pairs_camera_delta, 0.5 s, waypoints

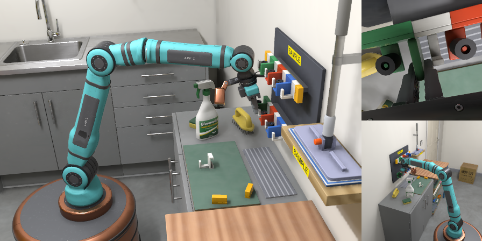R 299 -43 1651, 30 83 46, 8 46 -89, 9. Base. Camera 1730, -5 -89 -46

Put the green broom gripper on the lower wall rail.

position x=+2 y=+9 z=-18 rotation rx=-0.1 ry=+0.2 rz=+0.0 grip=-9 | base forward=+0 left=+0 turn_left=+0.0
